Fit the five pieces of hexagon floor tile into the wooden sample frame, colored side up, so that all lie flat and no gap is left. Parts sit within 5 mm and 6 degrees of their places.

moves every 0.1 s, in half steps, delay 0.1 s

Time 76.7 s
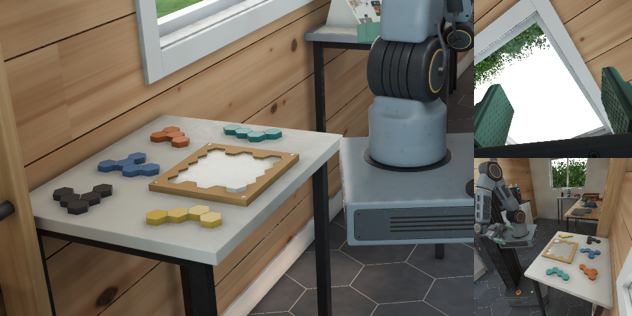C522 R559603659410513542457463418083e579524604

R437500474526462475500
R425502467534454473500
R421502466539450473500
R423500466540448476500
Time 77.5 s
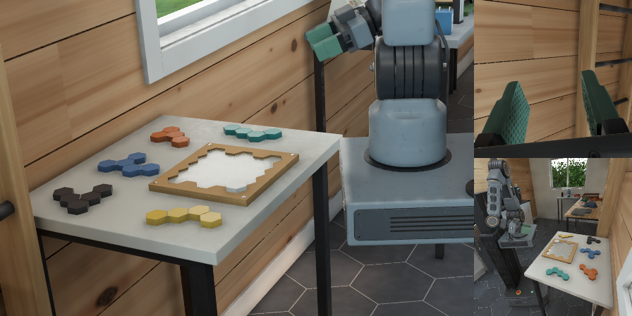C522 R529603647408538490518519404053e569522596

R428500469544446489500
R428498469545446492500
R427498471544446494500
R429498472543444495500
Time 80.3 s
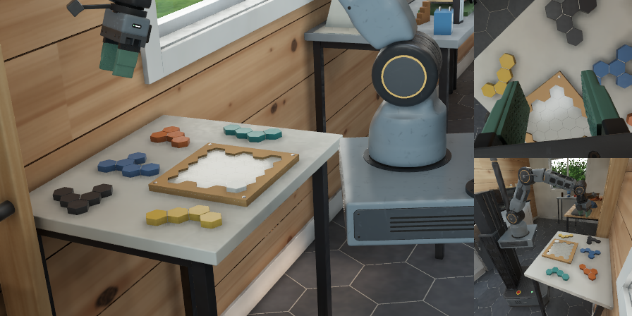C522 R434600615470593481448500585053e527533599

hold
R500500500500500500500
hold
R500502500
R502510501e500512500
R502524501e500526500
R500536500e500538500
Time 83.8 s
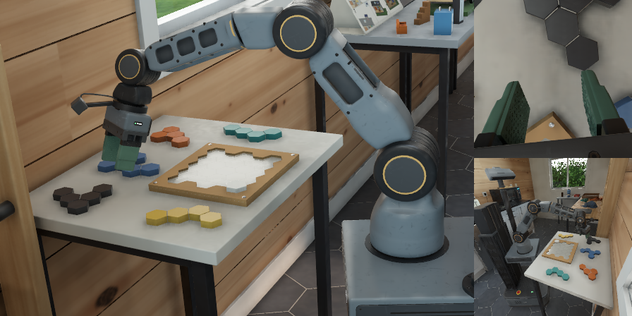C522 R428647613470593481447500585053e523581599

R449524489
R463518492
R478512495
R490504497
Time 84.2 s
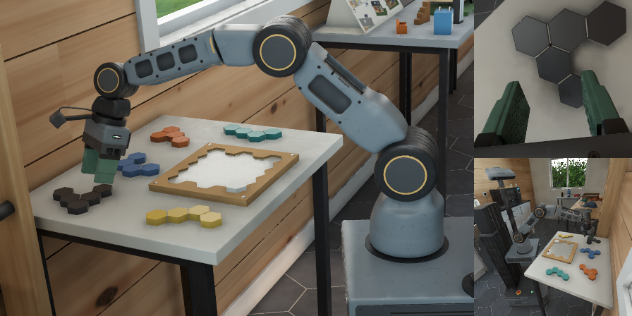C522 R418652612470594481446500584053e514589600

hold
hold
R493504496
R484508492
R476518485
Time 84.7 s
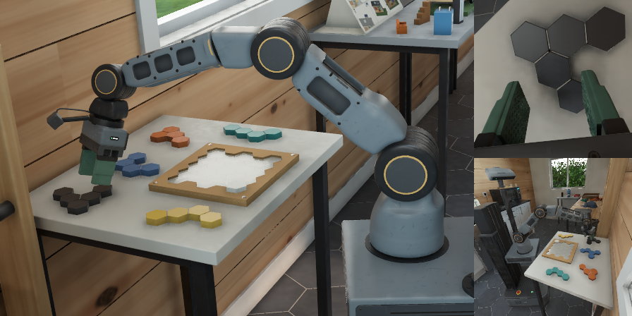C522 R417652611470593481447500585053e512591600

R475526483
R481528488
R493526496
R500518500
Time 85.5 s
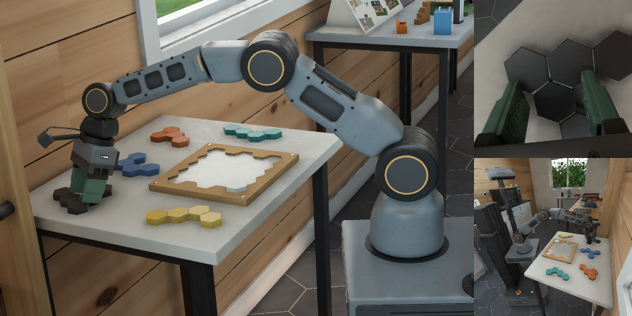C522 R412660608470593481447500585053e507596599

R500500500500500500460
R500502500500500500461
hold
hold
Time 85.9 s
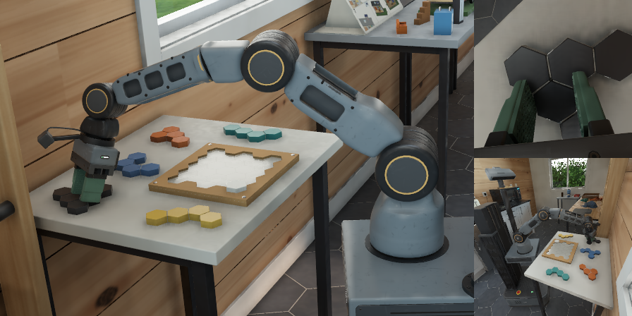C522 R412660608470593481447500585038e507596599

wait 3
R500488500
R505472503500502500500
R527456517500514500500
R557450534500528500500
R585456549500542500500
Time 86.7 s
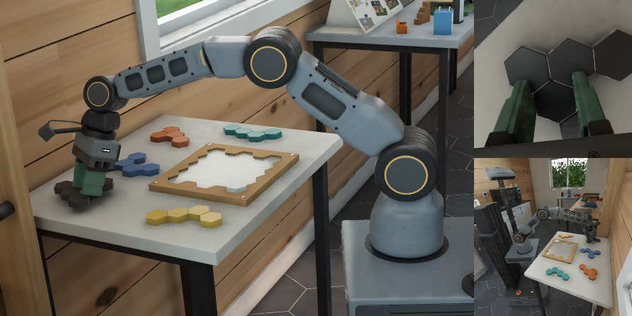C522 R414656609469593482450500587038e510592599

R603468558500550500500
R610480562500554500500
R610486562500554500500
R613490561501554498500
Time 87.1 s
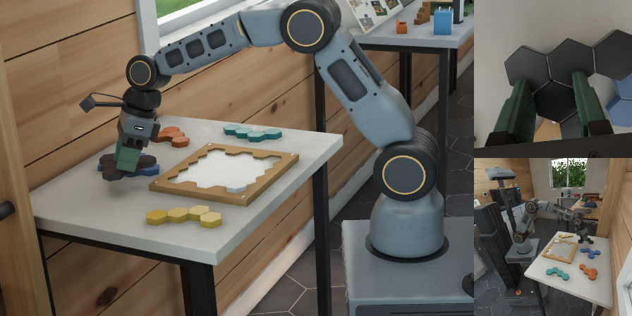C522 R435649621464593494483500599038e529577598

R613492561501556498500
R608496561500554500500
R601502557498550499500
R588506548499542497500
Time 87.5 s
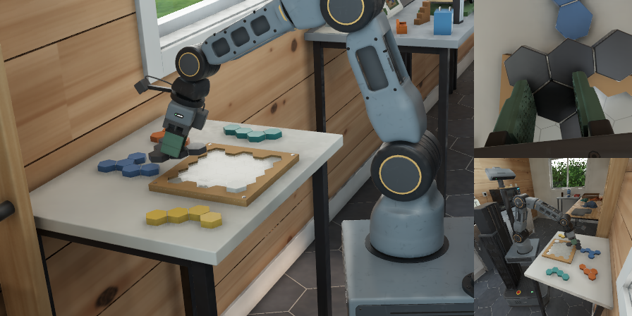C522 R459647633464593508523500597038e547570595

R568510538501532498500
R543512525501522498500
R524512515500512500500
R508508506500506500500
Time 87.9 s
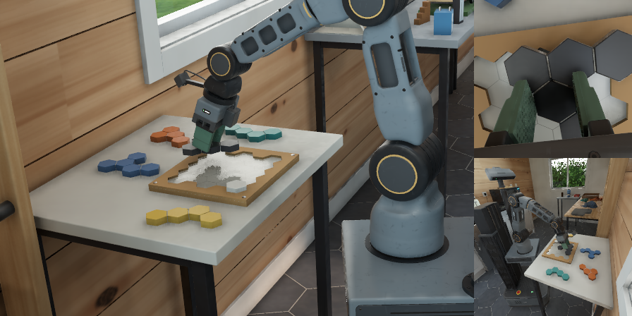C522 R474650641468593516546500589038e555568593

R504502502
hold
hold
R501510498502500501500
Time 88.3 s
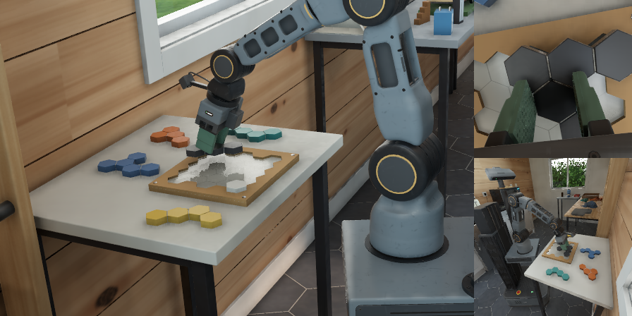C522 R475651641469593517548501588038e555568593

R502522496504500502500
R501526498
R501524498
R500522500
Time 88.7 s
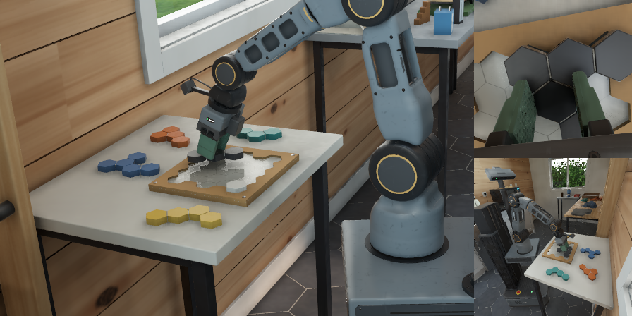C522 R475654641468593518548500588038e554568594

R500518500
R502510501
hold
hold
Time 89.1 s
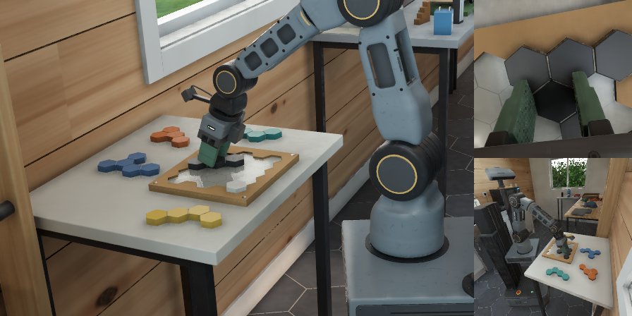C522 R475658641468593518548500588039e553568595

R500502500500500500510
R500502500500500500507
hold
hold
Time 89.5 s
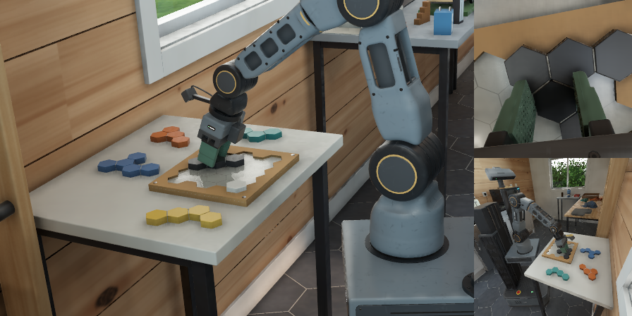C522 R475658641468593518548500588044e553568595

hold
hold
hold
hold
R500488500
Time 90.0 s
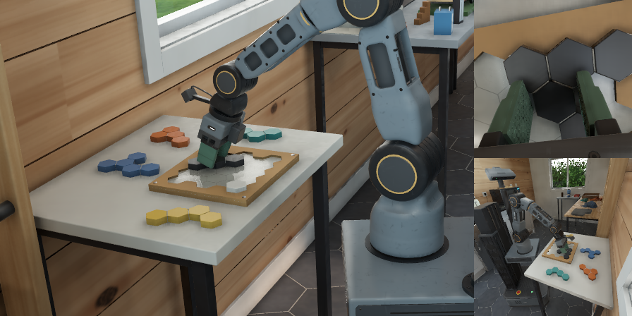C522 R475658641468593518548500588046e553568595

R497474501500502500500
R487464502497518494500
R476466503492536489540
R461474505488554485540
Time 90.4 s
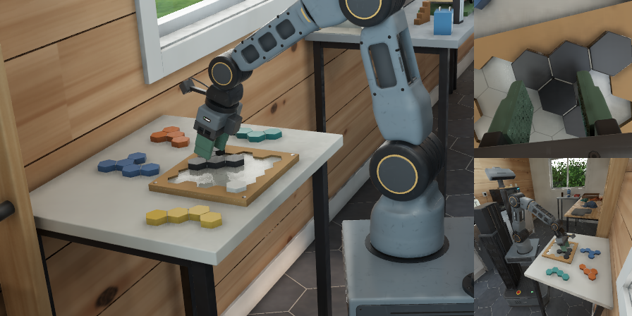C522 R474653641472594519556500583045e553568594

R454482505484564483540
R450488505482570484540
R451492504480572487533
R451494504478572491500
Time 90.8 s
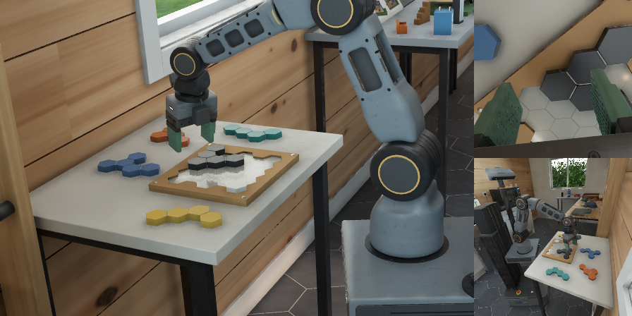C522 R464649643492598516587499549073e541572599

R449496503476572494500
R449496503474570498500
R446498504475570500500
R444500503476570503500
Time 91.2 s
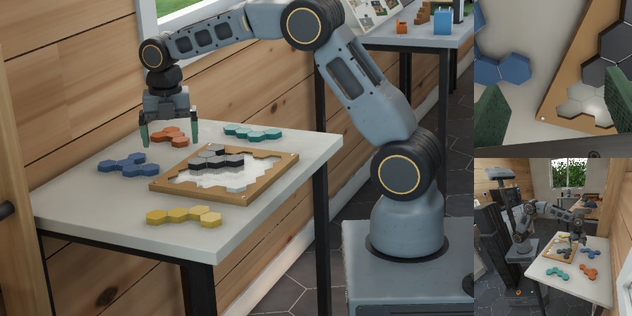C522 R453647643500600500600500498093e528580605

R443500502477572506500
R443500502477572510500
R443504506477570513500
R444506507479568514500
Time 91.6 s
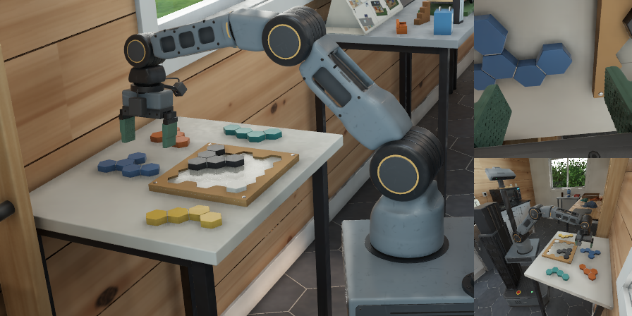C522 R441648644490598485585500448093e520588611

R447508506484564514500
R455510504488554514500
R464512504491542513500
R476514503495528509500
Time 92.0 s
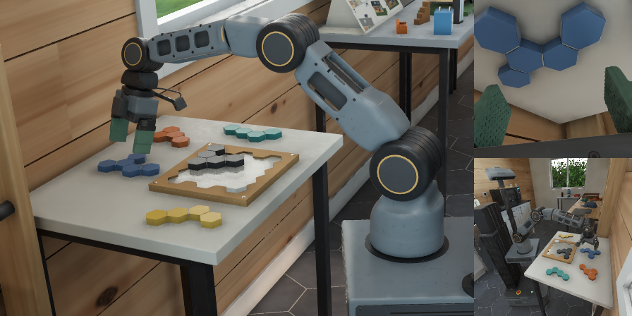C522 R430650645473595482555500417093e517591614

R487514502497514505500
R496508500499506502500
hold
hold
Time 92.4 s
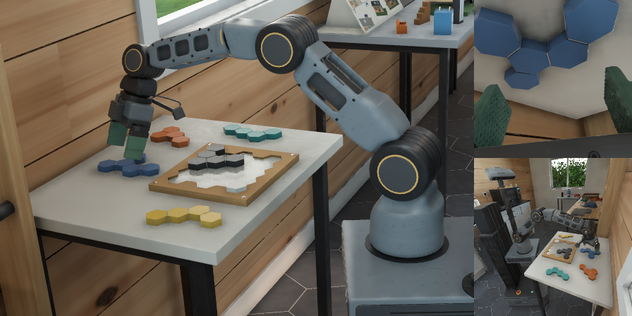C522 R428652646469593483546500411093e516592614

R498512499
R496524500
R496532500
R497532501
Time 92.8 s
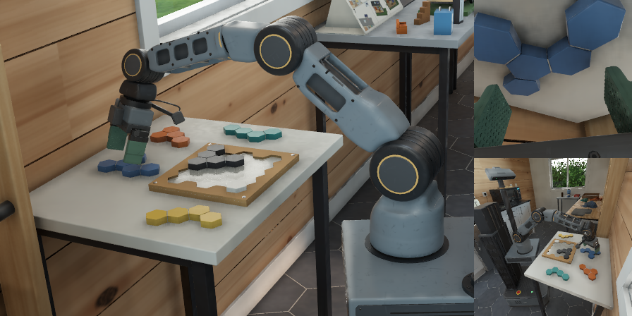C522 R427655646469593483546500411093e516593614

R500526500
R500518500501502503460
R500508500501502503460
R500504500500500500460
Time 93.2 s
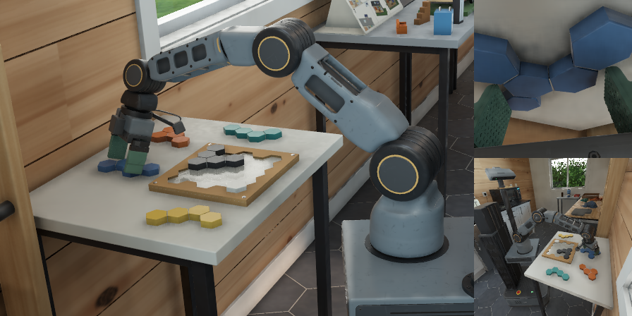C522 R427660646467593484546500411093e515594614

hold
hold
R502500501500500500460
R502500501500500500460
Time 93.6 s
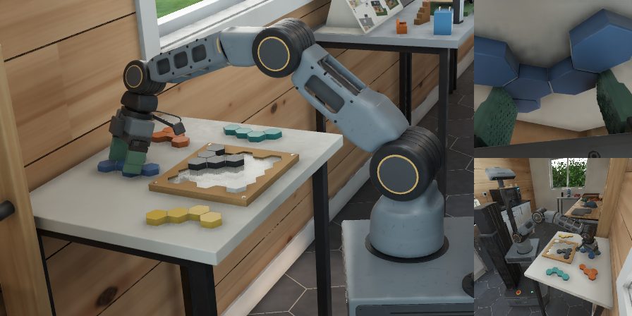C522 R427660646468593484546500411079e515594614

R500500500500500500490
R500500500500500500490
R500500500500500500490
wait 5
R500488500
R502476501500496500500
R514464498500482500500
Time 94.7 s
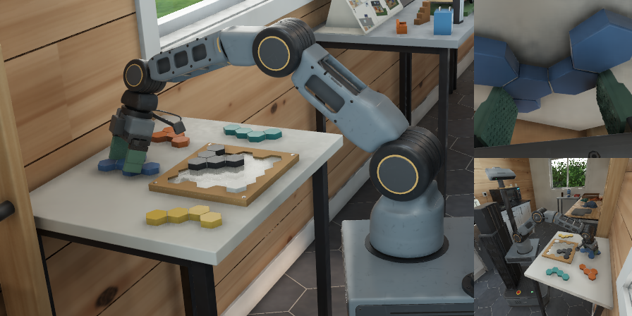C522 R427659646468593483546500411078e515594614

R529462497500464500500
R540468496502446501500
R549476496502434501500
R556486497500430500500
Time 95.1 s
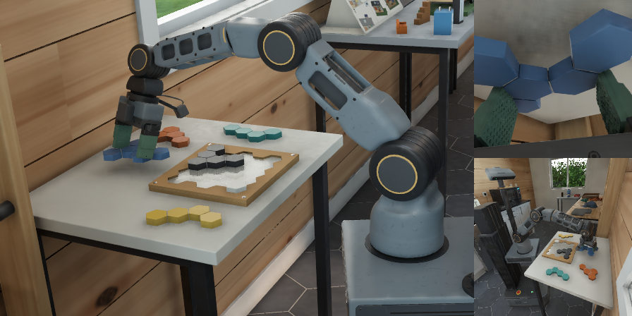C522 R434652645474593475571501429078e517591615

R556488497500428500500
R556492497501428498500
R556492497501428498500
R557494498501428498500
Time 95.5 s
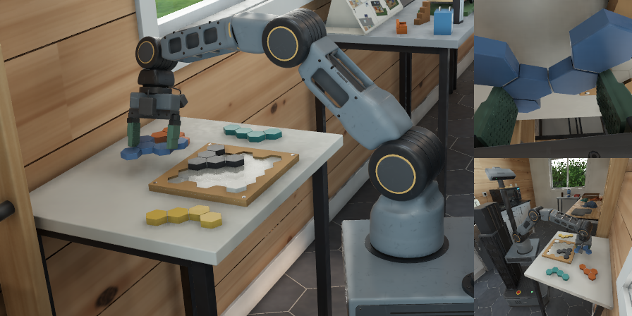C522 R446650644490593466597501474078e520590616

R559494499500428500500
R556494500500428500500
R556496500501428498500
R556498500501428498500
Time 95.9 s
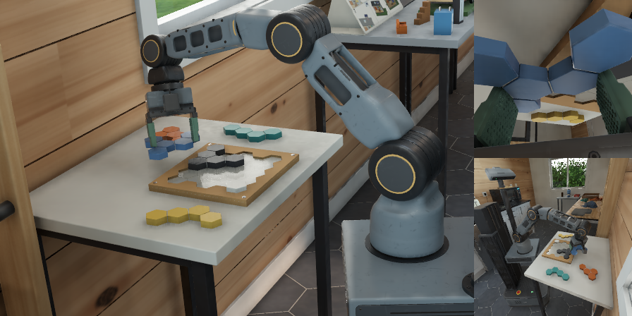C522 R458649644509593465596501527078e522588616

R555496502502428501500
R555496504502428501500
R555498502501428498500
R555498502501428498500
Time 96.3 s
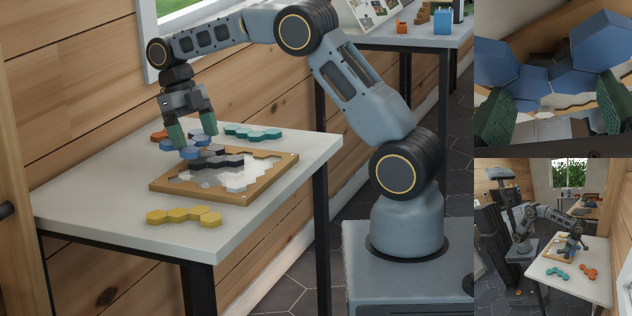C522 R470649644525593475569500572078e525584613

R553498503500428500500
R552500504500428500500
R552502504500430500500
R552500504502430501500
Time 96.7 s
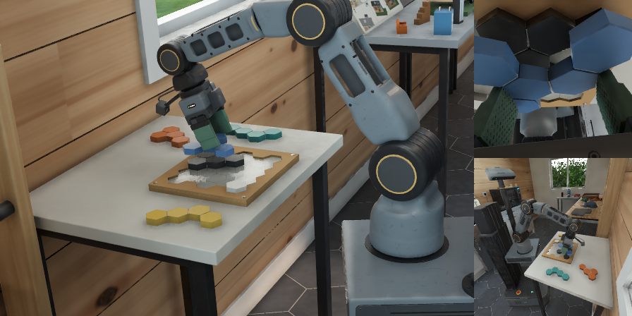C522 R481649645535593491524500597078e531579608

R550500504502428501500
R546504503500432500500
R541506503501440498500
R535506502501450498500
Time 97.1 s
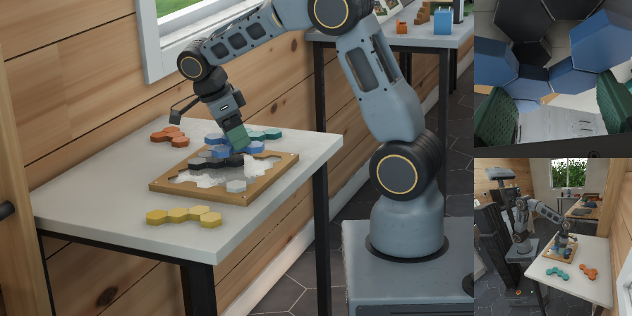C522 R492650646534593510473500596078e540573601

R529506501500460500500
R517508502500474500500
R511508501500484500500
hold
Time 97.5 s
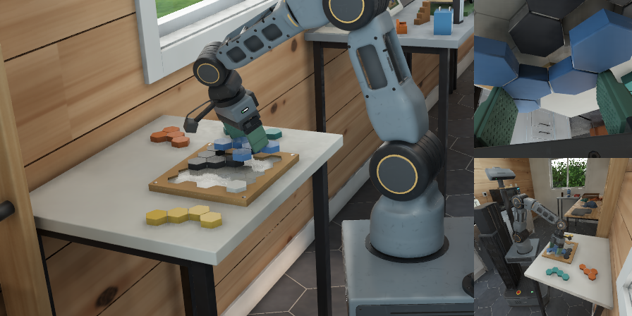C522 R497652646531593519449500586078e547570598

hold
R500500500
hold
hold
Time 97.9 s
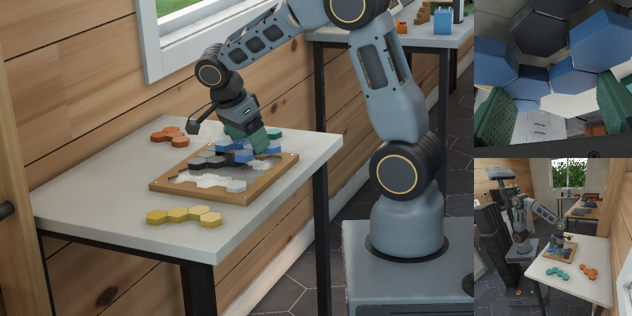C522 R497652646531593519448500585078e547570598

R500504500500502500500
R500510500
R500518500500502500500
R501520498
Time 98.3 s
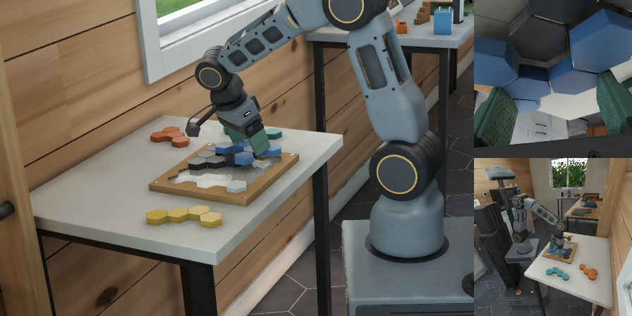C522 R497654646531593519449500586078e547570598

R501520498
R500518500
hold
R500504500
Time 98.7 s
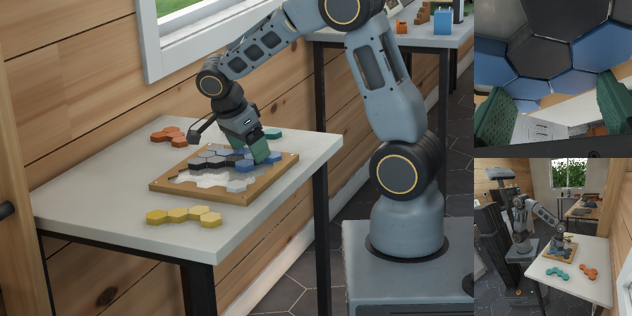C522 R497658646531593519449500586079e545571599

hold
hold
R500504500500500500510
R500504500500500500507
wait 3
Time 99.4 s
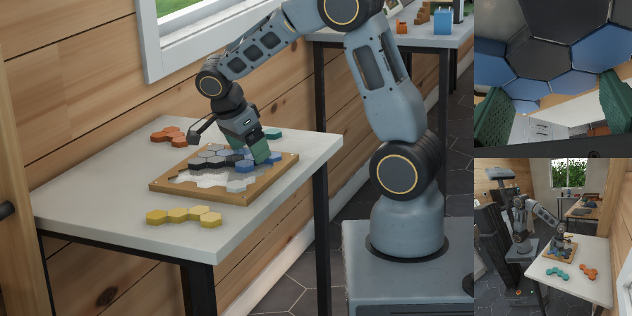C522 R497658646532593518449500586085e545571599

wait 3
R502490501
R500478496
R492464473496500507500
R482460443492498516508
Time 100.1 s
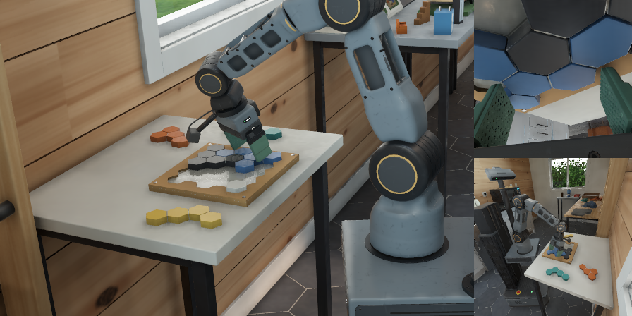C522 R497656646532593518449500586086e546571598

R475464415487496525500
R466476392482496529500
R463484381480496530500
R462490379477496531500
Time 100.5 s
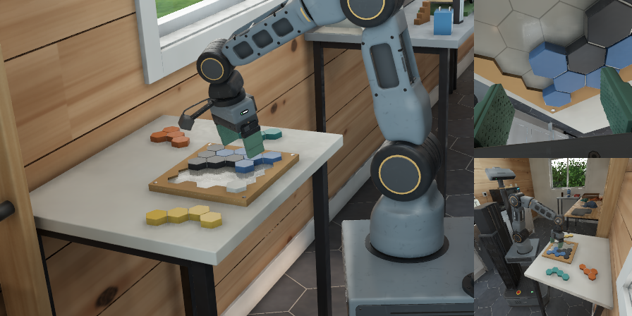C522 R492649629516598511447499585087e555568592

R463494377476498533500
R462500379477498531500
R465504385478496529500
R469508396479496527500
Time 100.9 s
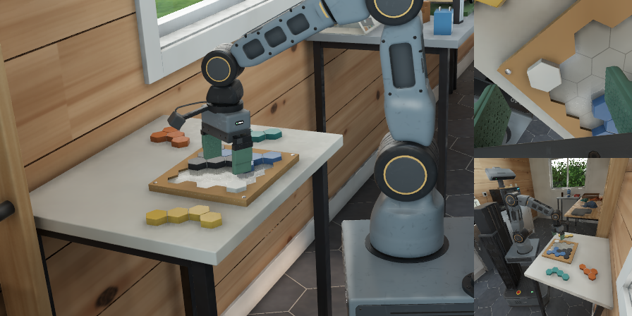C522 R483648604493600496445499584094e563567587

R475510415483498523500
R480514435488498519500
R487516460492498511500
R493516478
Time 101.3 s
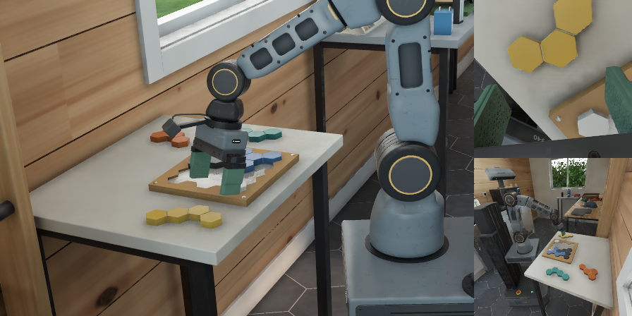C522 R478650585477596485443499582094e565567586

R497510492497500501500
hold
hold
hold
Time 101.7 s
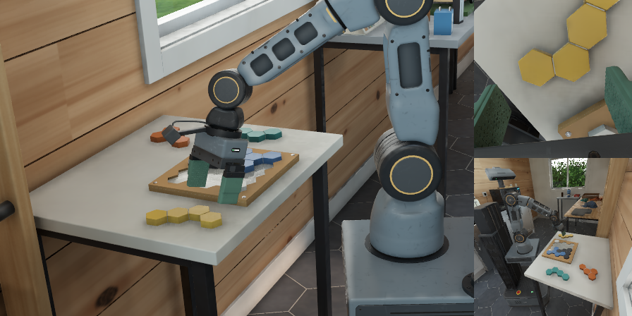C522 R477652582475595483443500582094e564567586

R493506496
R484512492
R478522486
R478528486
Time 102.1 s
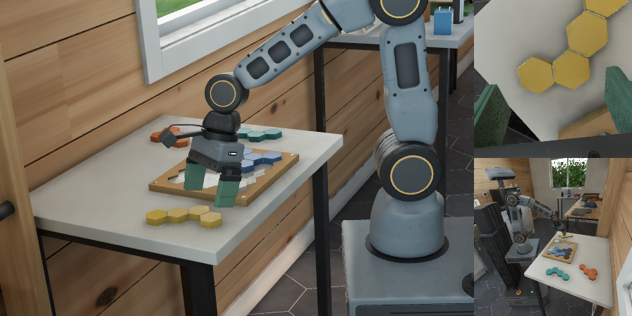C522 R475654581475595483443500582094e562567586

R484530492
R493526496
R500518500
R500512500500502500460
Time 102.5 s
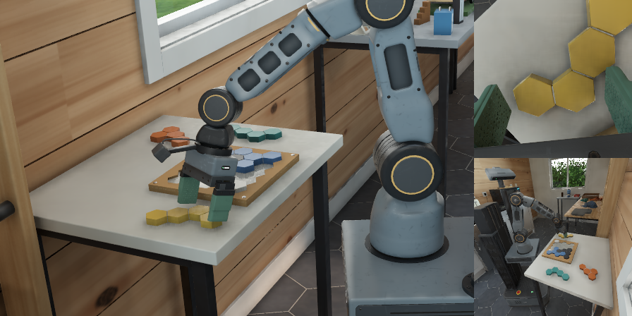C522 R472659580475595482443500582094e556567586

R500508500500502500460
R500506500500500500460
hold
R500500500
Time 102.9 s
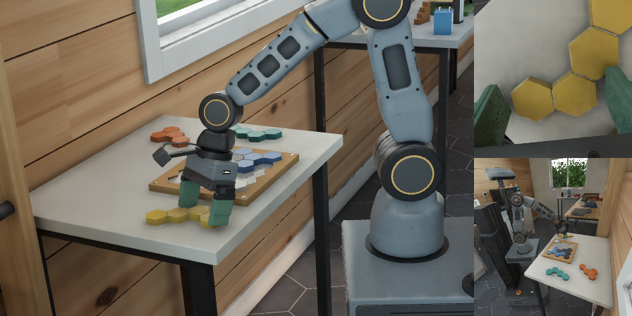C522 R472661580475595483443500582093e555567586

hold
R501500498500500500460
R498502499500500500460
R498502499500500500490
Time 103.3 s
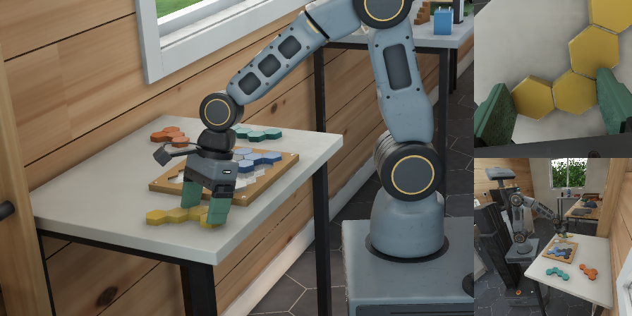C522 R472661580475595483444500583079e555567586

R500502500500500500490
R500502500500500500490
hold
R500500500
R500490500
R499476502500502500500
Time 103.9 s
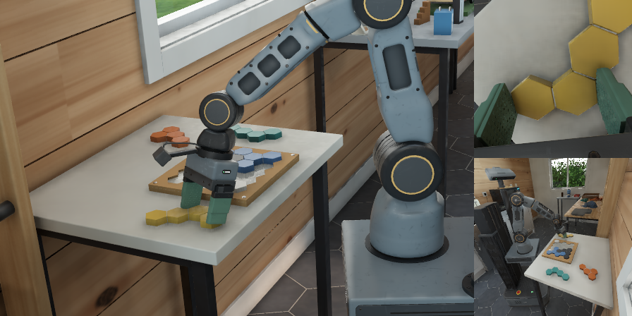C522 R472661580475595482444500583078e555567586

R503462511500518500500
R507458522500536500500
R513464532499554502500
R514474539500566500500
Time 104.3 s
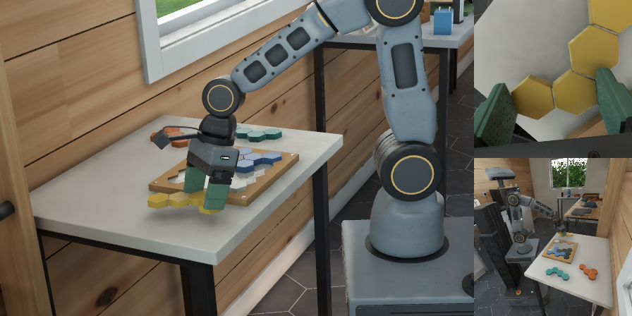C522 R473654583472595487460500591078e560567586

R514482541500570500500
R514488543500570500500
R516490542500572500500
R518492543500572500500
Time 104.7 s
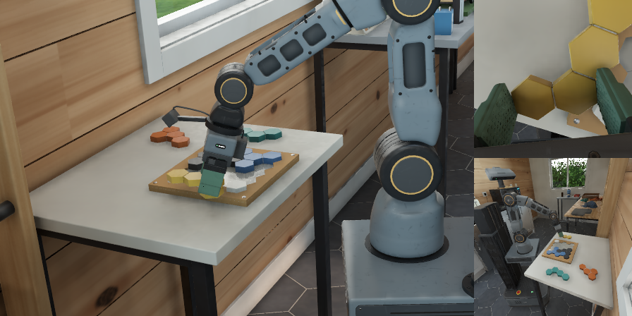C522 R476650591469595503509500600078e567567586

R519494541500572500500
R519496541500572500500
R517496541500574500500
R519498541500572500500
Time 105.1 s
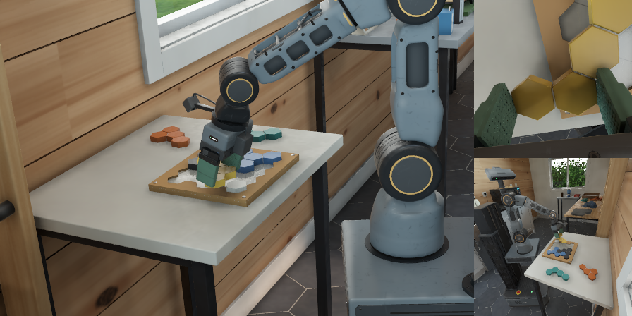C522 R481649600475595518559500581078e569567586

R519500541500572500500
R519502541500572500500
R519504537500568500500
R518506534500562500500
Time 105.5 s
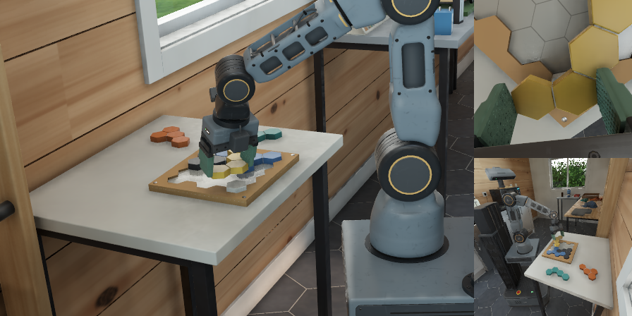C522 R485649609487595528592501540078e567567586

R515508528500552500500
R511510522500540500500
R509512514501526498500
R505510507501514498500
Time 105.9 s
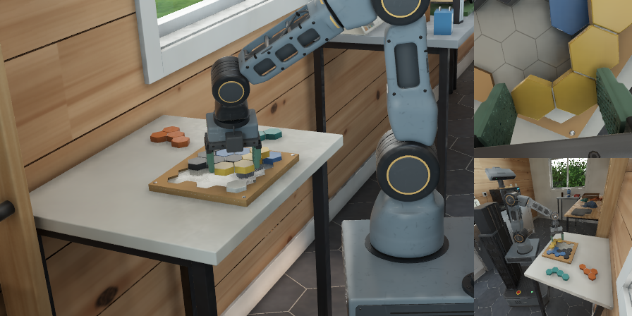C522 R488651615497595531600501506078e564567587

R501506503
R502502501500502500500
R500500500
hold
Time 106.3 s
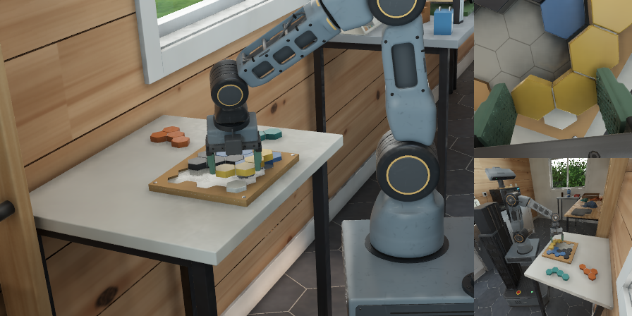C522 R488653615499595531600500502078e562567587

hold
R500504500503500499500
R499510502
R499518502501500498500
R500522500
